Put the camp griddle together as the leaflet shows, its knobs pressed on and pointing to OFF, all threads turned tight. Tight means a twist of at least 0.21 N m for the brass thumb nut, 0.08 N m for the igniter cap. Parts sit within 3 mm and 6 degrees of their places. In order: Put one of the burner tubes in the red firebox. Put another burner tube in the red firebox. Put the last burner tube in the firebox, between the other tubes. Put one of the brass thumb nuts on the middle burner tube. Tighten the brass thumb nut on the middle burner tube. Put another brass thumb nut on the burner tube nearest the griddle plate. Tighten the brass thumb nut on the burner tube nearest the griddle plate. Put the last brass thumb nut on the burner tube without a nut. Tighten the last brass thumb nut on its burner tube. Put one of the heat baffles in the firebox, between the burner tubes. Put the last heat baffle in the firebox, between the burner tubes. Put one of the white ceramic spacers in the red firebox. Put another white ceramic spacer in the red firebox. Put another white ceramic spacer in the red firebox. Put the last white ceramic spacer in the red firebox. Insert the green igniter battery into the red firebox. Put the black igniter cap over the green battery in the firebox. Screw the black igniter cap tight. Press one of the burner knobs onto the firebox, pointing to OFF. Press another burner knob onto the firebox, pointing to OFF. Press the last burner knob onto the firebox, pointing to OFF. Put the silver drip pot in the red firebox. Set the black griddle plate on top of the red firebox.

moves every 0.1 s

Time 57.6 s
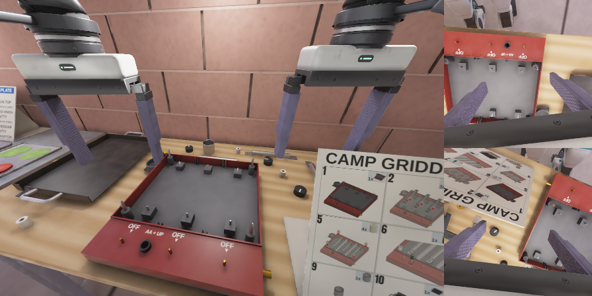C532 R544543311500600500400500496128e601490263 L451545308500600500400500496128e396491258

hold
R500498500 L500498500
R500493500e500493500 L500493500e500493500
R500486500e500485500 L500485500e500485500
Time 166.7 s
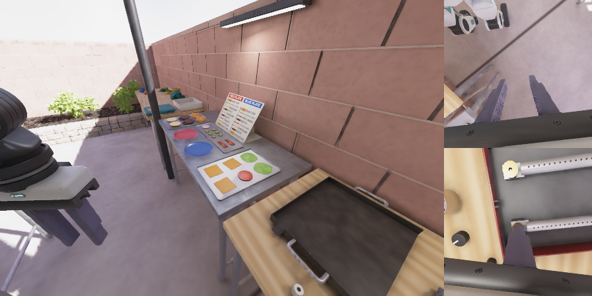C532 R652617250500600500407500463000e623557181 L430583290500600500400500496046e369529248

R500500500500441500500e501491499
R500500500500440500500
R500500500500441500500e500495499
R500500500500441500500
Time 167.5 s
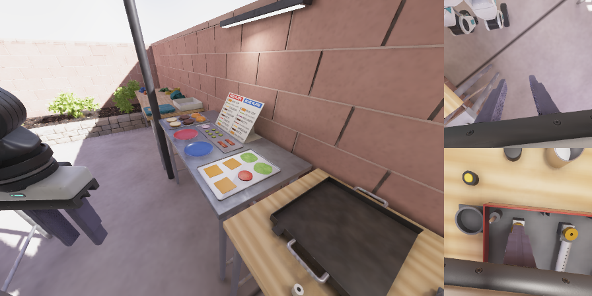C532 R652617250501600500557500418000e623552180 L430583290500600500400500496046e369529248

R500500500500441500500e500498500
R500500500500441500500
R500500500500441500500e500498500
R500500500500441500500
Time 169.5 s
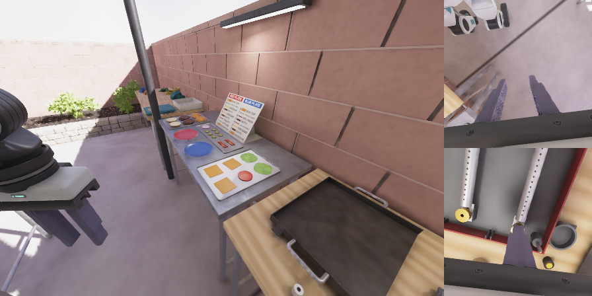C532 R653617250501600500447500585000e624547180 L430583290500600500400500496046e369529249

R500504500500560500500e499503498
R500504500501561501500e499503499
R500504500501561501500e499504499
R500504500500561500500e499506499
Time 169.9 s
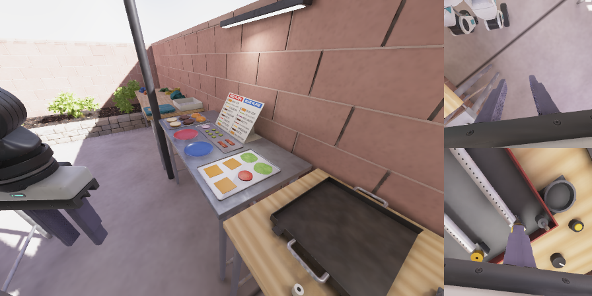C532 R653617250500600500534500594000e624548180 L430583290500600500400500496046e369529248

R500504500500560500500e499505499
R500504500500560500500e499505499
R500504500501561500500e499503499
R500504500501561500500e499503499
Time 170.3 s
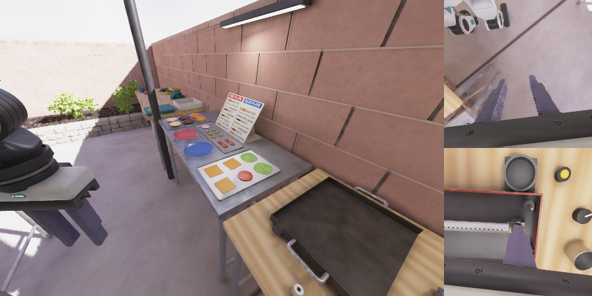C532 R653617250501600500595499532000e624550180 L430583290500600500400500496046e369529248

R500504500500560500500e499506499
R500504500500560501500e499505499
R500504500501561500500e499505500
R500504500500561500500e499505499
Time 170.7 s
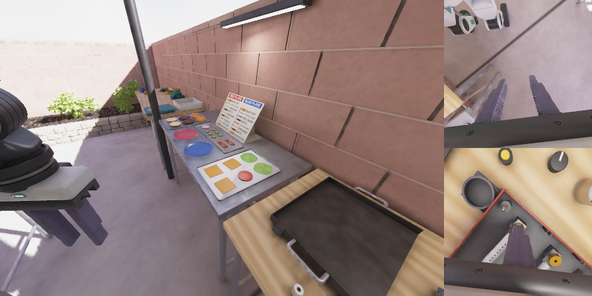C532 R653618250501600500584500446000e624552181 L430583290500600500400500496046e369529248

R500504500500560500500e499505499
R500504500500560500500e499505499
R500504500501560500500e499505500
R500504500501561500500e498507499
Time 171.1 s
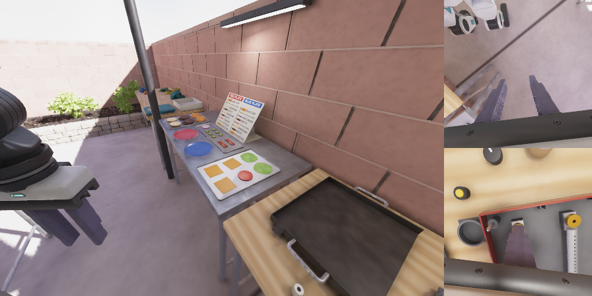C532 R653617250501600501512500401000e623553181 L430583290500600500400500496046e369529248

R500504500500561500500e499506500
R500504500500560500500e499506500
R500504500500560500500e499506500
R500504500501561500500e499507501
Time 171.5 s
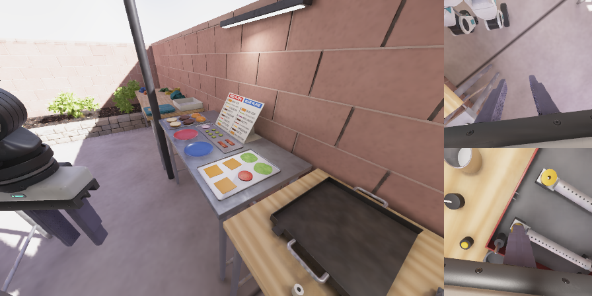C532 R653618250501600500430501429000e623556181 L430583290500600500400500496046e369529248

R500504500501561501500e499507501
R500504500500560501500e499506500
R500504500500556500500e499507501
R500504500500536500500
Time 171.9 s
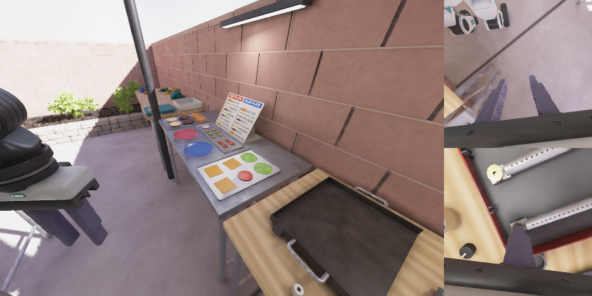C532 R653618250501600500400501503000e623558181 L430583290500600500400500496046e369529248

hold
R500504500500503500500
hold
hold
R500501500
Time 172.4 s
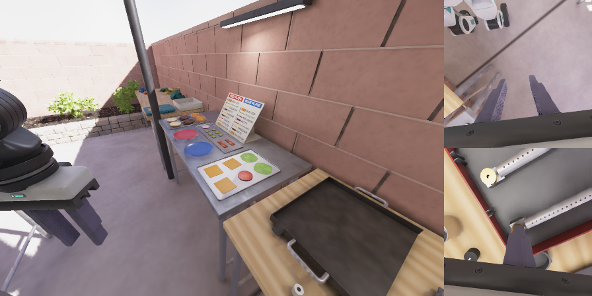C532 R653618250501600500400501508000e623559181 L430583290500600500400500496046e369529248

R500498500500497500500
R500498500500476500500
R500499500500453500500e500495498
R500500500500443500500
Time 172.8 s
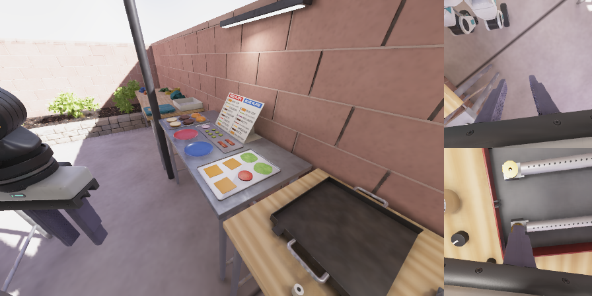C532 R652617250500600500407500462000e623557181 L430583290500600500400500496046e369529248

R500500500500441500500e500496499
R500500500500441500500
R500500500500441500500e500496499
R500500500500441499500
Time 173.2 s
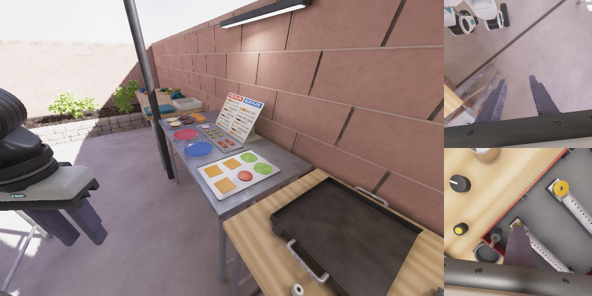C532 R652617250500600500472500404000e623555181 L430583290500600500400500496046e369529248

R500500500500441500500e500497499
R500500500500441500500
R500500500500441500500e500497499
R500500500500441499500
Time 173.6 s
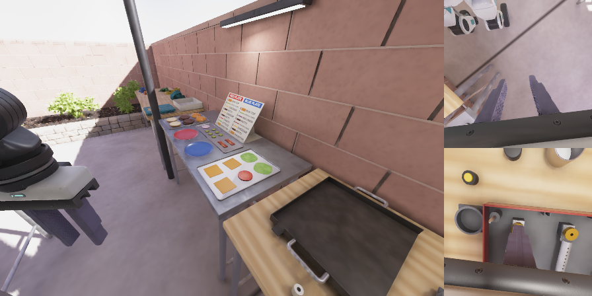C532 R652617250500600500557500418000e623552180 L430583290500600500400500496046e369529248

R500500501500441500500e500497499
R500500500499441500500
R500500500500441500500e500498500
R500500500500441500500
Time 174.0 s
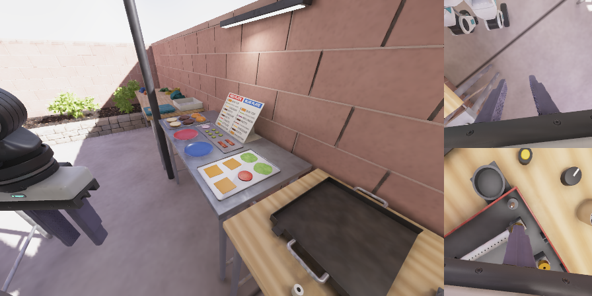C532 R652617250500600500600500493000e623551180 L430583290500600500400500496046e369529248

R500500500500441500500e500496499
R500500500500441500500e500500500
R500500500500441500500
R500500500500441500500e500495499
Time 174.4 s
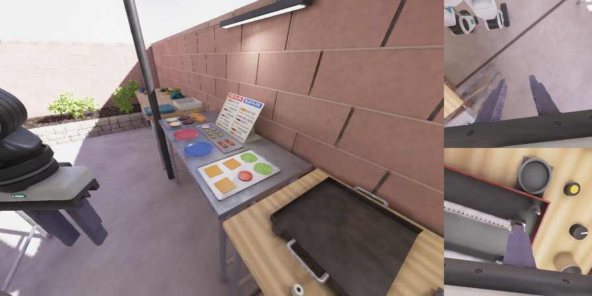C532 R652617250500600500568500573000e623550180 L430583290500600500400500496046e369529248

R500500500500441500500e500497499
R500500500500441499500e500498500
R500500500499441499500e500499500
R500500500499441500500
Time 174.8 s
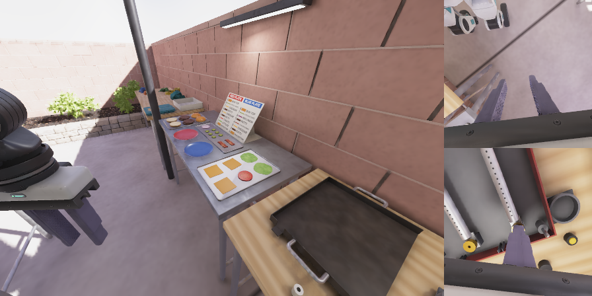C532 R652617250501600500485500599000e623549180 L430583290500600500400500496046e369530248

R500501500499441500500e501497501
R500500500500441500500
R500500500500445500500e500499500
R500503499500465500500
